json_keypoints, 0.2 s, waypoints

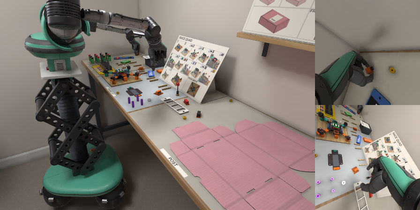R 381 -363 186, 1 0 -100, 65 76 1, 32, tips 15 14 124, 15 79 126, 6 43 74, -10 40 66, -22 39 60. L 651 522 21, 0 -1 -100, -76 -65 1, 17, tips 15 -25 124, 15 -69 126, 6 -44 75, -10 -40 66, -21 -39 60. Base. Camera -69 -1243 494, 41 78 -47, 88 -47 -1
{"right": {"points": [379.8, -362.4, 306.0, 364.4, -382.7, 185.9, 398.2, -342.9, 186.2], "thumb": [14.7, 14.0, 124.2], "index": [14.9, 79.2, 125.6], "middle": [6.3, 43.3, 74.1], "ring": [-10.1, 40.1, 65.8], "little": [-21.5, 39.0, 59.5]}, "left": {"points": [651.2, 523.2, 140.5, 637.4, 509.8, 20.6, 665.4, 533.6, 20.4], "thumb": [15.2, -24.7, 124.1], "index": [14.9, -69.0, 125.7], "middle": [6.1, -43.7, 74.5], "ring": [-10.1, -40.3, 66.2], "little": [-21.0, -38.8, 59.9]}, "base": [0.0, 0.0, 0.000]}

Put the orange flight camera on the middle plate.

{"right": {"points": [380.0, -362.5, 305.9, 364.4, -382.7, 185.8, 398.3, -342.9, 186.1], "thumb": [14.9, 13.8, 124.2], "index": [14.9, 78.9, 125.6], "middle": [6.3, 43.3, 73.6], "ring": [-10.2, 40.1, 65.8], "little": [-20.8, 39.0, 59.5]}, "left": {"points": [651.2, 523.2, 140.5, 640.3, 512.3, 20.6, 662.6, 531.3, 20.5], "thumb": [15.2, -28.6, 125.0], "index": [15.4, -62.1, 125.7], "middle": [6.1, -43.9, 74.8], "ring": [-10.1, -40.3, 66.4], "little": [-20.7, -38.8, 60.0]}, "base": [0.0, 0.1, 0.000]}
